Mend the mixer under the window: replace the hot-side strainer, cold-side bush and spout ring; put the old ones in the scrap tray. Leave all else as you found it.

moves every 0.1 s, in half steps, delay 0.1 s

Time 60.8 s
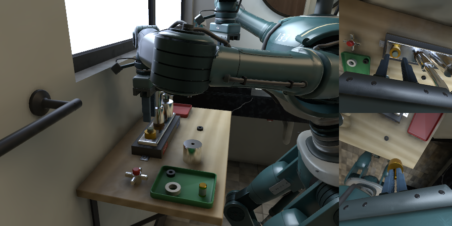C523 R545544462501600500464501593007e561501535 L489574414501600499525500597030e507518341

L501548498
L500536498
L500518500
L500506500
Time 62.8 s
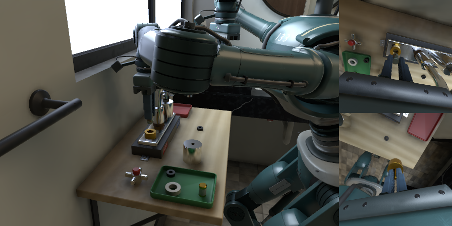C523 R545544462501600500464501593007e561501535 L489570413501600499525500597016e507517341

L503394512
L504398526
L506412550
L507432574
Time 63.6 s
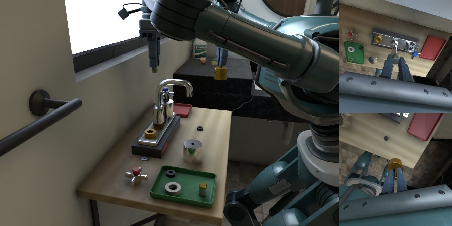C523 R545544462501600500464501593007e561501535 L492541438501600499525501597016e506501364

L508530603
L508534603
L507540601
L506548597
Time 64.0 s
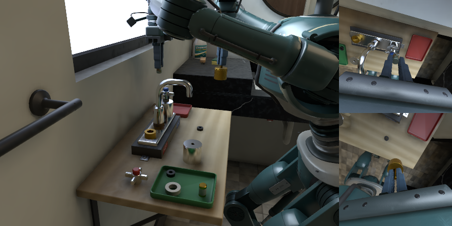C523 R545544462501600500464501593007e561501535 L494548461502600499525501597016e508503386

L505562589
L504574579
L503586565
L502596551
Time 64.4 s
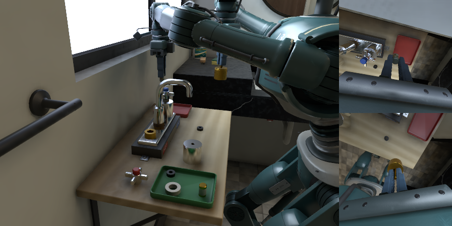C523 R545544462501600500464501593007e561501535 L495559478502600499525500597016e513510406

L500602535
L501602520
L500590508
L499572502500498500500
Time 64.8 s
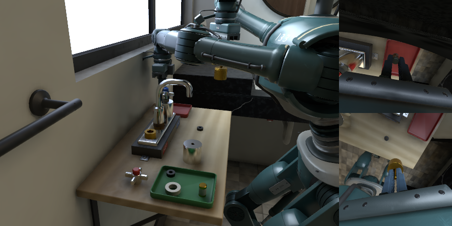C523 R545544462501600500464501593007e561501535 L496583486502600499525500597016e517522414

L498550499
L500534498
L500518498
L500506500
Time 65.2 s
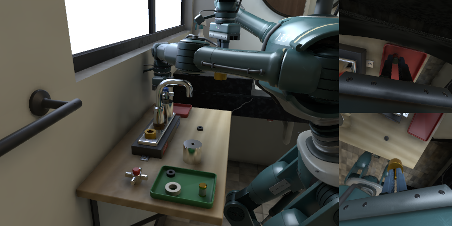C523 R545544462501600500464501593007e561501535 L496593486502600499524500597016e517529415

hold
hold
L500502500500500500510
L500502500500500500508
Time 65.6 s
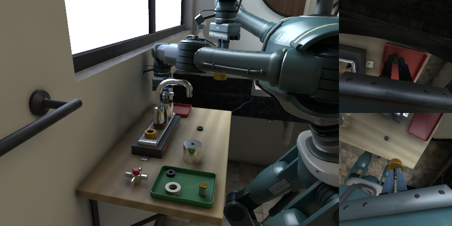C523 R545544462501600500464501593007e561501535 L496593486502600499524500597016e517529415

hold
hold
L500486500
L500462500
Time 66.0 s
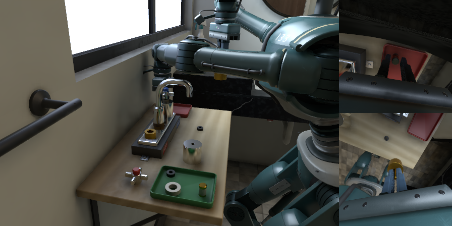C523 R545544462501600500464501593007e561501535 L496593486502600499524500597026e517529415

L500434500
L500410500
L501396498
L504392493
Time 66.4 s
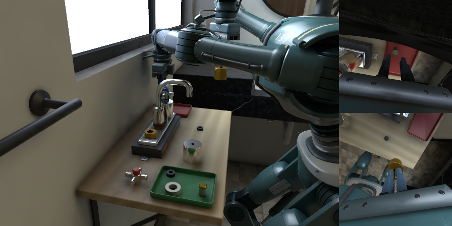C523 R545544462501600500464501593007e561501535 L496577486502600499524500597024e517523415

L506394480
L508398465
L512410446500502500506
L518426426
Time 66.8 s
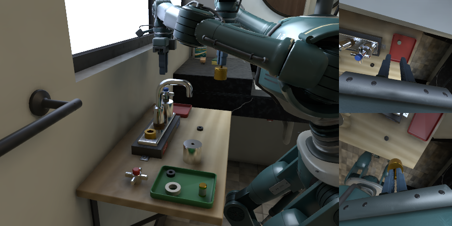C523 R545544462501600500464501593007e561501535 L497555481501600499524500597025e516510410

L520448409e466460401
L521468398e469470392
L524484394
L526494393
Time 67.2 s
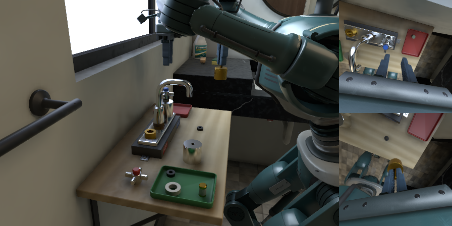C523 R545544462501600500464501593007e561501535 L501544461501600500525500597030e509501390

L524500392
L524502392
L524502392
L524500392e512506394
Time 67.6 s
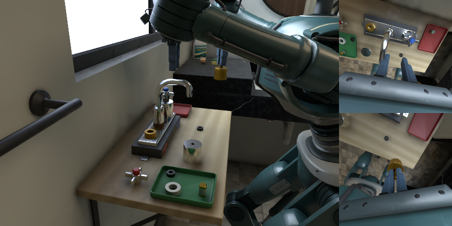C523 R545544462501600500464501593007e561501535 L506544440501600500525500597030e506501366

L525500389e521506396
L525502389e529510395
L524502392
L524502392
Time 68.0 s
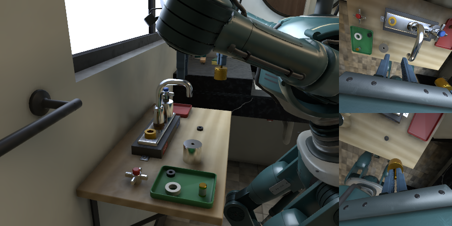C523 R545544462501600500464501593007e561501535 L512543413501600500525500597030e510503343

L524502392
L524504392
L524512392e570532405
L524524394
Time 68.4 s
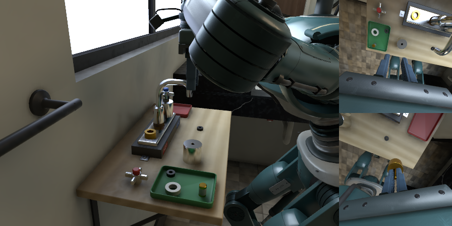C523 R545544462501600500464501593007e561501535 L516544393501600500525500597030e520509321

L522542402
L519564415
L515582433498500500500
L509596453
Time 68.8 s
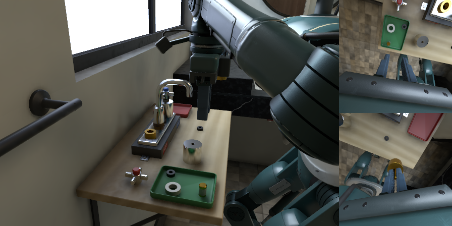C523 R545544462501600500464501593007e561501535 L521555370502600500525500597030e538519302

L504602472
L501604487
L501588496
L500564500
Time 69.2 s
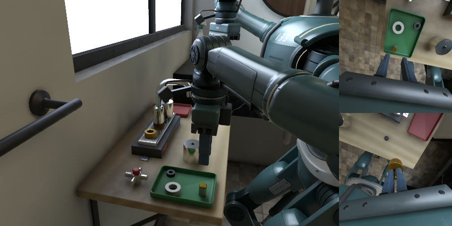C523 R545544462501600500464501593007e561501535 L522577365502600499525500597030e550527296

L500538500
L500516500
hold
hold
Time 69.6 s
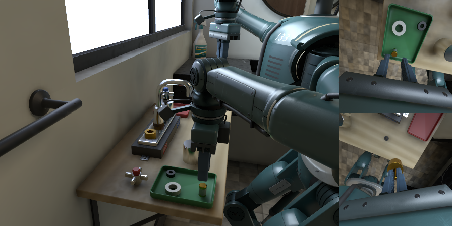C523 R545544462501600500464501593007e561501535 L522584365501600500525500597030e551528296

L501518498
L501538496
L501540496
L500530498
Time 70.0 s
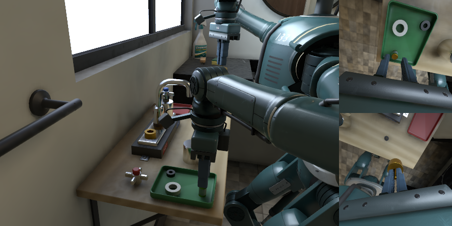C523 R545544462501600500464501593007e561501535 L522589364501600500525500597030e551529296

L500516498
L500506500
hold
L500500500500500500482
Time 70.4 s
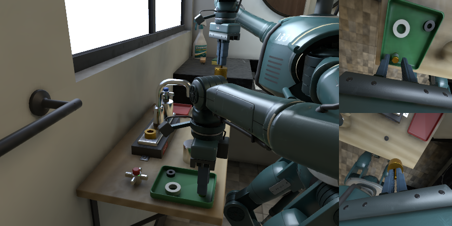C523 R545544462501600500464501593007e561501535 L522592364501600500525500597030e551529295

hold
hold
hold
hold
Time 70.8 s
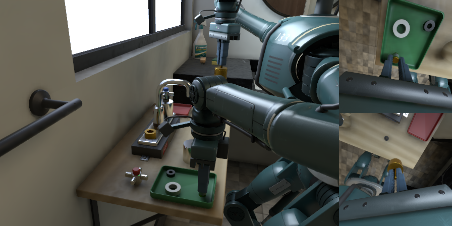C523 R545544462501600500464501593007e561501535 L522592364501600500525500597016e551529295

L500500500500500500495
hold
hold
L500474500
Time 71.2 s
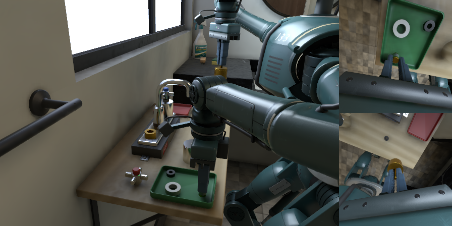C523 R545544462501600500464501593007e561501535 L522592364501600500525500597016e551529295

L500446502
L500424502
L497414505
L485428524
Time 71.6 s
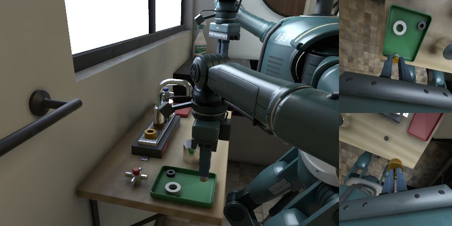C523 R545544462501600500464501593007e561501535 L522582364501600500525500597016e552528295

L468452549e426476536
L451468571e402470554
L442476586e397470567
L439480590
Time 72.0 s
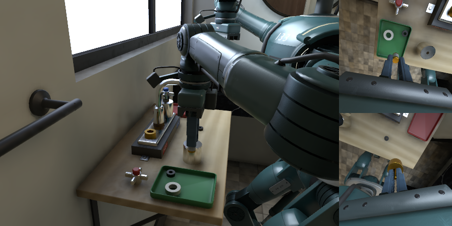C523 R545544462501600500464500593007e561501535 L516570374501600499525501597016e537523303

L437480591
L437478591
L439480590
L439486590
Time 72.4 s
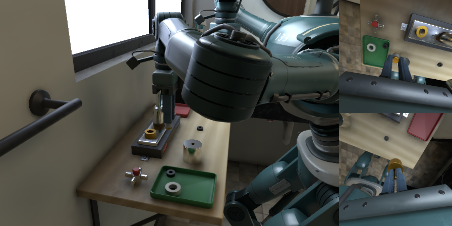C523 R545544462501600500464500593007e561501535 L501565396502600499525501597016e518518321

L440498586e454488585
L454530566e468502565
L469558542
L484564518
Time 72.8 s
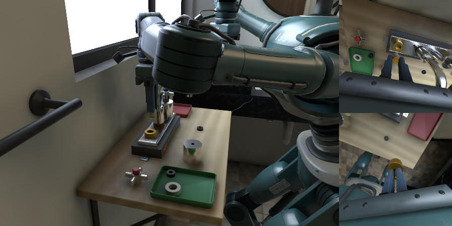C523 R545544462501600500464501593007e561501535 L491566411502600499525501597016e508516339

L495550503
L500528498
hold
L500500500
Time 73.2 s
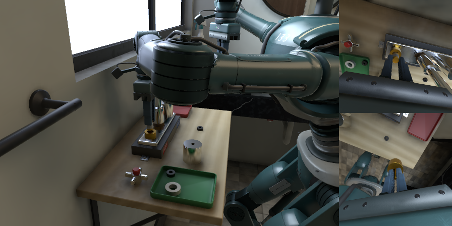C523 R545544462501600500464501593007e561501535 L489577414501600499525501597016e506521341

hold
L502500500
L502504500
L502508500
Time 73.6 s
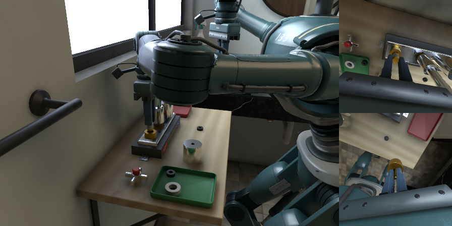C523 R545544462501600500464501593007e561501535 L489577414501600499525500597016e506521341

L500514500
L500516500
L500510500
hold
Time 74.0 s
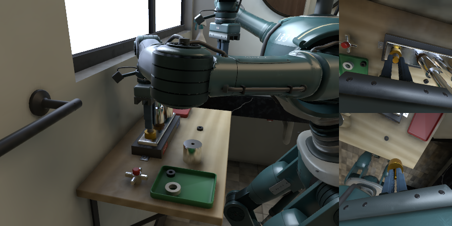C523 R545544462501600500464501593007e561501535 L489579414501600499525500597016e506523341

hold
L500514500
L500524500
L500520500
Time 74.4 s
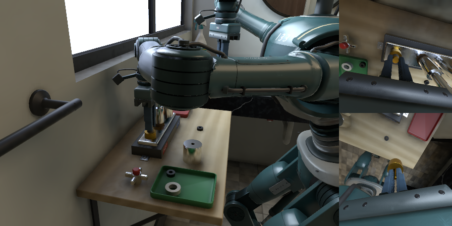C523 R545544462501600500464501593007e561501535 L490582414501600499525500597016e506523341

hold
hold
hold
L500506500500500498511
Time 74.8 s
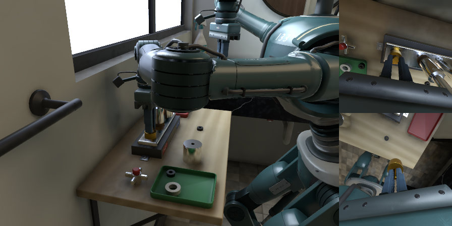C523 R545544462501600500464501593007e561501535 L489582414501600499525500597016e506524341

hold
L500504500500500500500
hold
R498488499 L500486500
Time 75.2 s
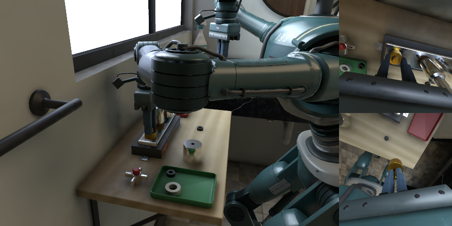C523 R545544462501600500464501593007e561501535 L490583414502600499525500597027e506525341

R495466495 L500462500
R481454482 L503444493500500500537
R461454464e476468458 L510440479
R441464448e462472443 L518454455
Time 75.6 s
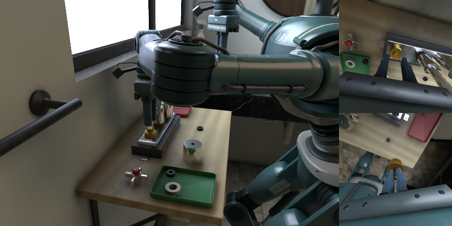C523 R542537460501600500464501593007e560499532 L490574413501600499525500597034e507522340

R430476436e453480433 L530474425
R424486431e452486427 L539486405
R424488431e455490424 L542490398
R423488434e461494421 L542490398
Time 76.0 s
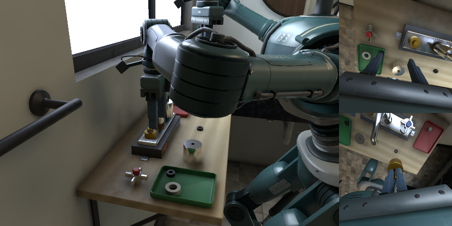C523 R527532446502600500464500593007e550494518 L497569396501600499525500597064e514519326

R422488432e466494418 L541490396
R422488432 L540490398
R422492432 L540492406
R423502434 L532502427
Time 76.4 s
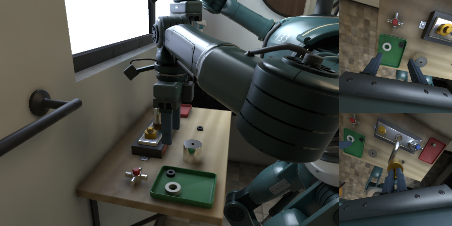C523 R510530432502600500464500593007e542492500 L505567374501600500525500597064e531522307

R425518433 L518516455
R431540440 L507520478
R439560451 L503512493
R452578462
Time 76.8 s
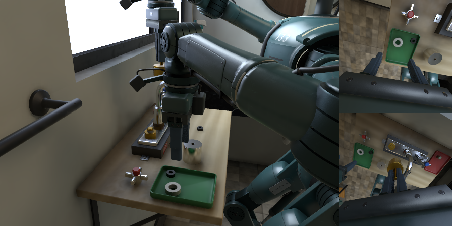C523 R494535418501600500464500593007e537496480 L509569365502600499525500597064e543525299

R469592474 L500500500
R483598488
R493596496
R498580499
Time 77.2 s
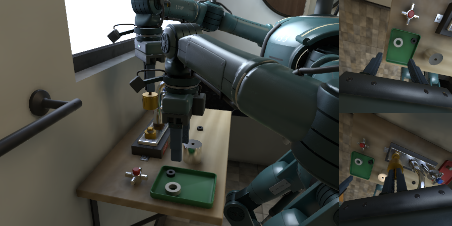C523 R489555414501600500464500593007e533506473 L509569365502600499525500597064e543525299

R500558500
R500534500
hold
hold
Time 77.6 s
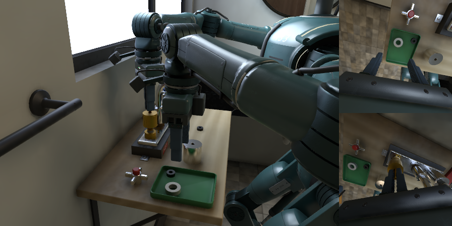C523 R489566413501600500464500593007e532513475 L509569365502600499525500597064e543525299

R500498500
hold
R500506500
R500520500
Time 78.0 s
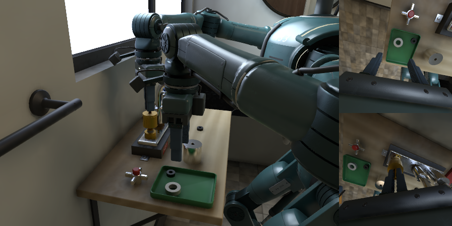C523 R489567413501600500464500593007e532513475 L509569365502600499525500597064e543525299

R500528500
R500526500
R500516500
R500508500
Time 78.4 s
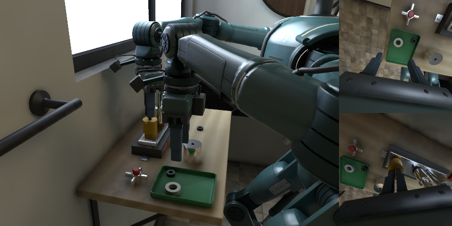C523 R489571413501600500464500593007e531515475 L509569365502600499525500597064e543525299

hold
hold
R500506498
R497504497
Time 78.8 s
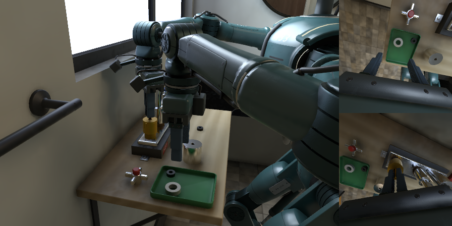C523 R489571413500600500464500593007e531515475 L509569365502600499525500597064e543525299

R497502497
R496502499
R497502503
R499502504
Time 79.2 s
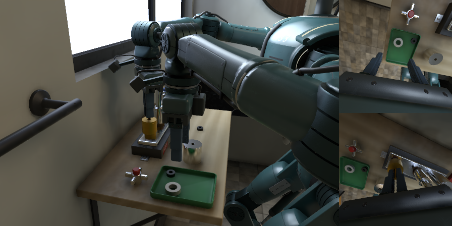C523 R488571413501600500464500593007e531515474 L509569365502600499525500597064e543525299

R501502506
R503502505
R505502503
R504500499e502490501
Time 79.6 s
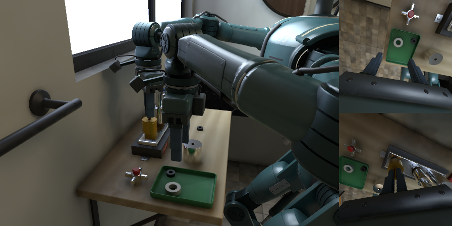C523 R488572414501600500464500593007e531515476 L509569365502600499525500597064e543525299

R503498497e502492500
R503498495
R503500495
R499500494
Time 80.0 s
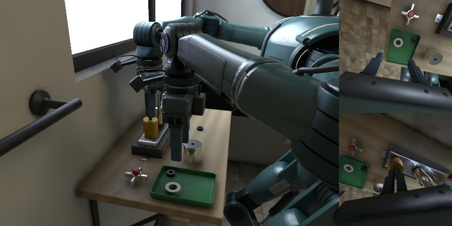C523 R489572413501600500464500593007e531514475 L509569365502600499525500597064e543525299

R497500497
R496500499
R496502501
R499504502
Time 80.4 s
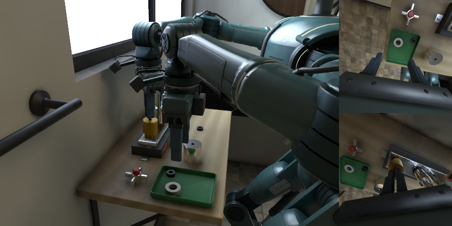C523 R488572413501600500464500593007e531515474 L509569365502600499525500597064e543525299

R501504504
hold
hold
hold
